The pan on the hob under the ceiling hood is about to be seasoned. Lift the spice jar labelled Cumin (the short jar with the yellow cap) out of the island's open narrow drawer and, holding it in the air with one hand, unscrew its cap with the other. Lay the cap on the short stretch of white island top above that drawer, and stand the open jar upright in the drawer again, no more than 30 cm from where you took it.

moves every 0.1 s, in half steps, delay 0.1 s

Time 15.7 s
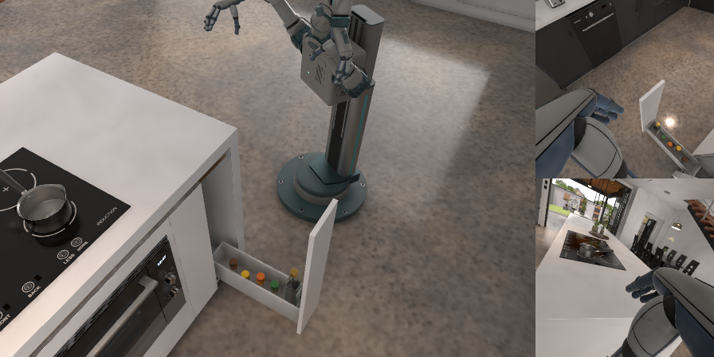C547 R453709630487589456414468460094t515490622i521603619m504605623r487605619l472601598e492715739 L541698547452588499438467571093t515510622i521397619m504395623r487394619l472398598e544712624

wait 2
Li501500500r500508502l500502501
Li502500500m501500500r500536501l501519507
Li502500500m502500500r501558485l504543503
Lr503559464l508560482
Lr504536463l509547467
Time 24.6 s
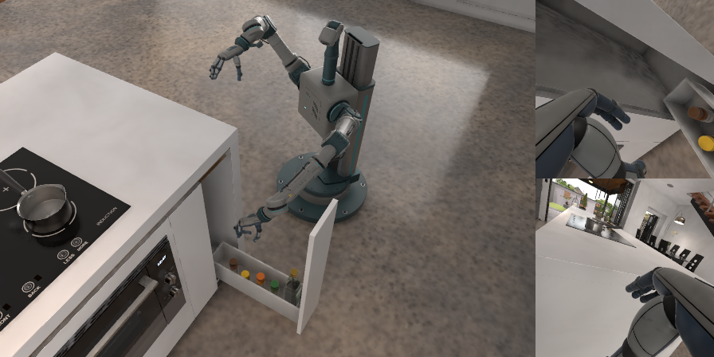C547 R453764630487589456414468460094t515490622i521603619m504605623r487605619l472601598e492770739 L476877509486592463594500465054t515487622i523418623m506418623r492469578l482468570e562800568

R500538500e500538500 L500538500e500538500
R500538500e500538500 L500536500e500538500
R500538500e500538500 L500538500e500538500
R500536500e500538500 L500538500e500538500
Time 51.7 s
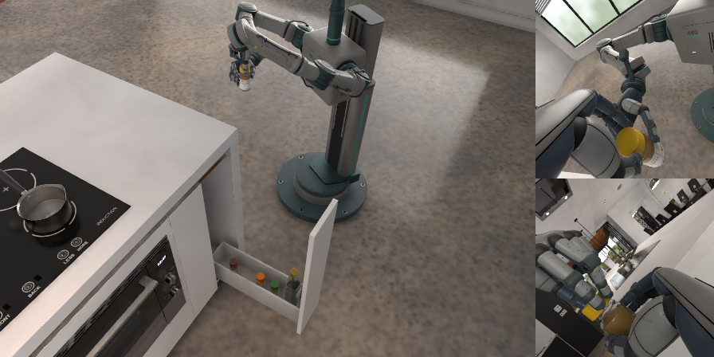C547 R471745608522501402403494478036t516519622i522569623m505569623r488569619l473566608e469752743 L473734605501600500520500402033t514478621i523431623m506429622r492470574l483469564e545732586

L502498496500418504500r500501496l501501496
L502496498500408504500t502488498i499508499m500508498r500501496l501500497e580494455
L500498500500402502500r500501496l501500498
L500498500500400502500r500501496l500499498
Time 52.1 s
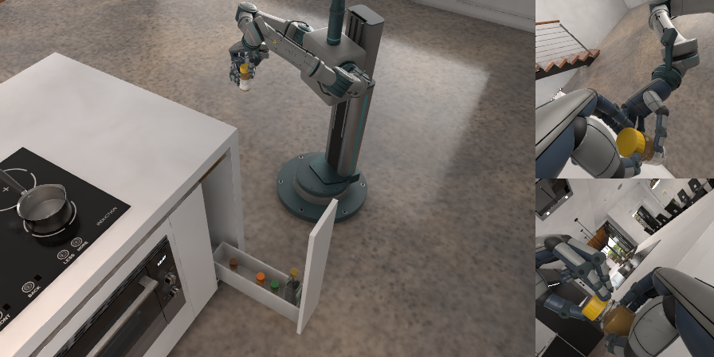C547 R472745607522501402403494478036t516519622i522569623m505569623r488569619l473566608e469752743 L474734605501600500577499436032t514478622i524431623m506430623r492471569l484470560e561730577

L500498498500402504500e560468499
L502500498498400504500t502491498i499507499m500507498r500500496l500499499
L500500498498398502500t502493499i499506499m500506499l500499499e535450531
L500500500500400502500t502495499i499505499m500505499r500500497
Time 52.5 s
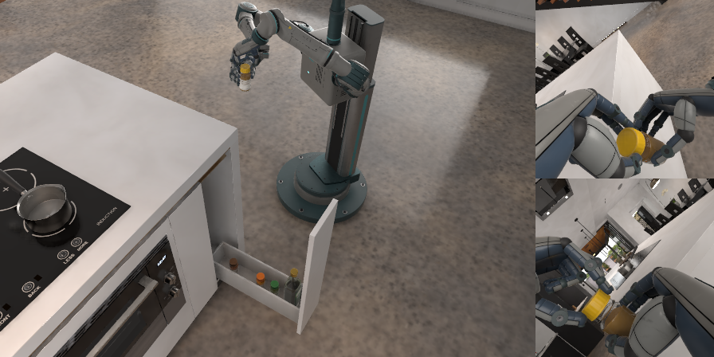C547 R472745607522501402403494478036t516519622i522569623m505569623r488569619l473566608e469752743 L474734605501600500600499506033t515478622i524431623m506430623r492472566l483469557e572721580

L500500500500400502500t501496499r500499498l500500501
L500500498498400502500t501497499i499504499m500504499r500499499l500500503e497438584
L500500498498400500500t500496499r500499501l501500504
L500500498498400500500t500492498i499505499m500505498l501500503e468450612
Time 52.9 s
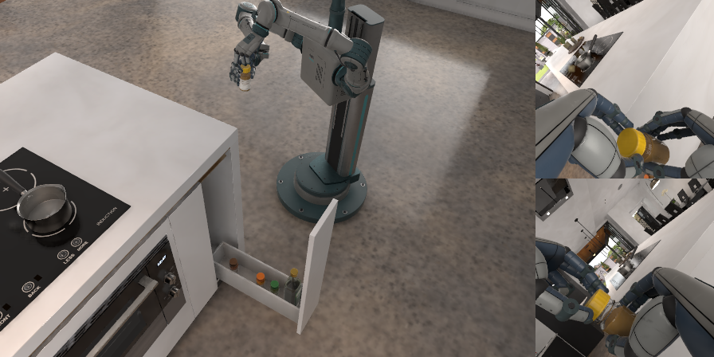C547 R472745608522501402403494478036t515519622i522569623m505569623r488569619l473566608e469752743 L473734605500600501569499573034t516480622i524432623m506430623r492471566l483469559e571708598

L500500498498400500500t500487497i499507499m500506498r499500498l501500501
L500500498498400500500t500486497m500506498l501500499e440482619
L500494500496424502500r500500496
Rt503542482l501499500 L500488498496464500500l500500499
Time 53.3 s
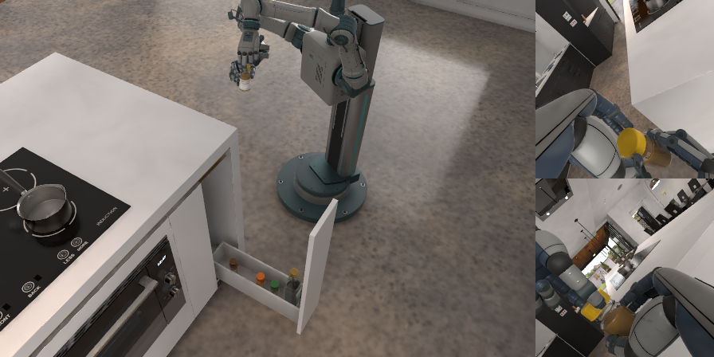C547 R472745608522501402403494478036t515519622i522569623m505569623r488569619l473566608e469752743 L473733605500600500506500600032t516479622i524432623m507431623r492471566l483469558e561703621

L502478498t500487497
L502466498t500488498
L500468500
L498484502t501490498i499506499l501500500
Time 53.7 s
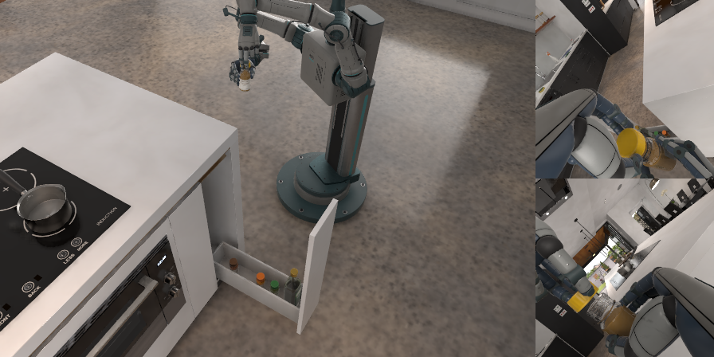C547 R472745608522501402403494478036t515519622i522569623m505569623r488569619l474566608e469752743 L474727605500600500502500600033t515479622i524432623m507431623r492471564l483469557e558704625

R500500500 Lt501491498i499505499m500505498
Lt501492498i499504499m500504499
hold
R499498508 L491502487500508500500t501490498e498504476
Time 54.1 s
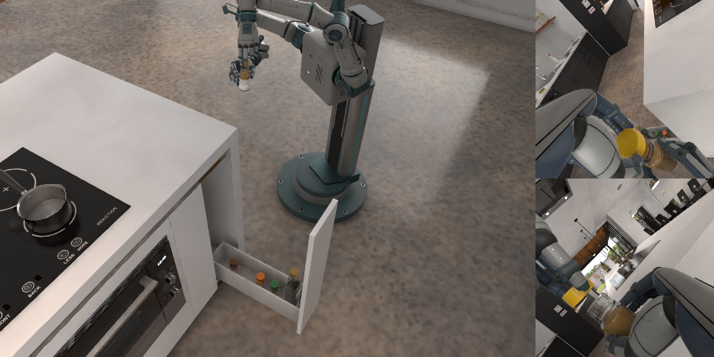C547 R472745608522501402403494478036t515519622i522569623m505569623r488569619l474566608e469752743 L474726605500600500502500600033t515479622i523432623m507431623r492471564l483469557e558704625

R498498522 L473504460500524500500t501487497i500506499m499506498
R495498530 L459508438502534500500t502486497m499507498
R495498532 L456508434502538500500t502486497i499508499m500508498
R495498534 L455506436500538502500
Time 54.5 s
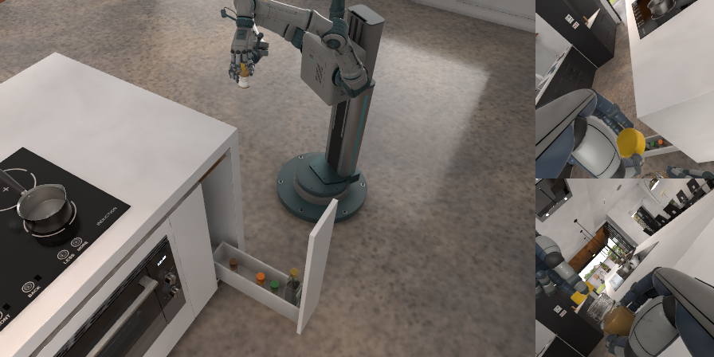C547 R471745613522501402403494478036t515519622i522569623m505569623r488569619l474566608e471753750 L466728593501600500524499597032t515479622i524432623m506431623r492471564l483469557e555707613

R495496534e513512535 L455506436500538502500
R495496534e513516535 L455506436500540502500t500490498i499506499m500506498
R495498532 L456508434500540502500t500492498i499505499m500505498
R495496532 L457508436500538500500t500494499i500504499m500504499l501500501
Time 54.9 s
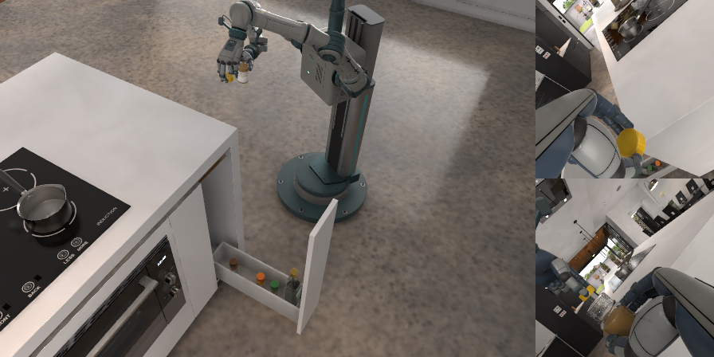C547 R470744621521501402403494479036t515519622i522569623m505569623r488569619l474566608e474756757 L457729578501600500551499586033t515479622i524432623m507431623r492471564l483469557e551714603

R495496534 L457512438500536500500t500495499i500503499m500503499r499500501l501500503
R496498526 L457520440500538502500t500494499m500504499r499500502l501500504
R499498512 L457530440500538502500t501489498i499505500m499505499r499500501l501500503
L459544438500534502500t501486497i499506499m499507498r500500498l501500500
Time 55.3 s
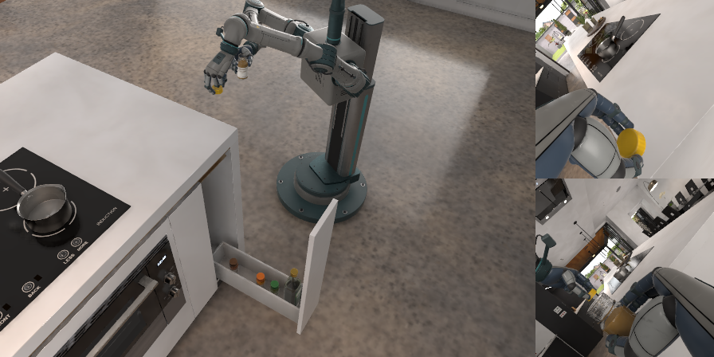C547 R469744626521501402403494479036t515519622i522569623m505569623r488569619l474566608e477757763 L448734565501600500573499568033t515480622i524432623m507431623r492471567l483469559e543723598

R500500498 L459564438500530502500t501485497i499507499r500500497
L461576444500528502500t501491498i499505499m500505498r500500496l500500499
L464582449500526502500t501493499i499504500m500504499r500500498
L473574462500522502500t500495499i499503499r499500499l501500502
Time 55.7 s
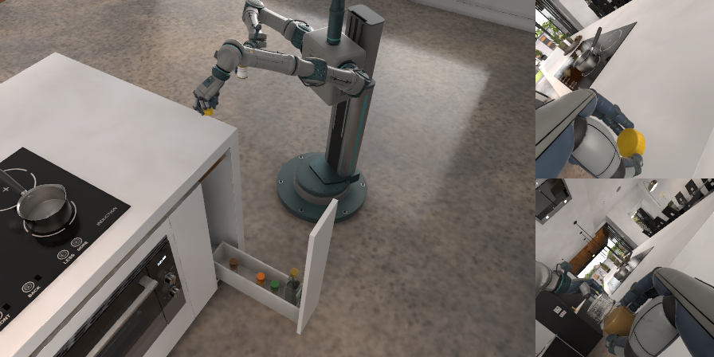C547 R469744626522501402403494478036t515519622i522569623m505569623r488569619l474566608e477757763 L440750552500600500586500551033t515479622i524432623m506431623r492471565l482470558e535734595

L482566474500514502500t500496499m500503499r499500502l501499504
L489554485500508500500t500497499r499499504l501499505
L497544494t500497500i500502499r500499504l501499505e514512473
L498536500t500497500m500502500r500499504l501500505e523508472
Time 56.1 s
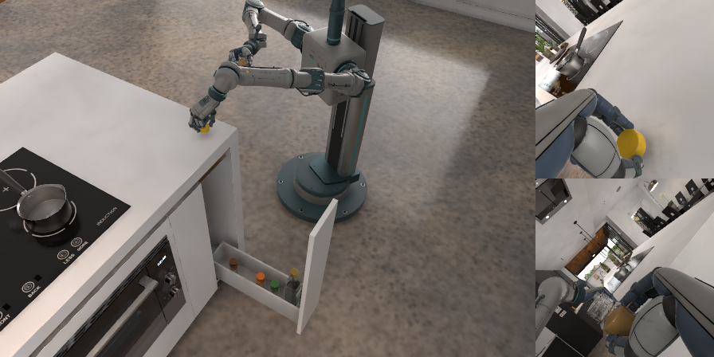C547 R469744626522501402403494478036t515519622i522569623m505569623r488569619l474566608e477757763 L438763548501600500590499544034t515481622i524433623m506432623r492470569l483469562e536739590

L500526500500500502500t500497500r500500503l500500505
L500516502r500500503l500499504
Rt504542482l499500500 L502506500m500501499l500499503
Lt500498499r500500502
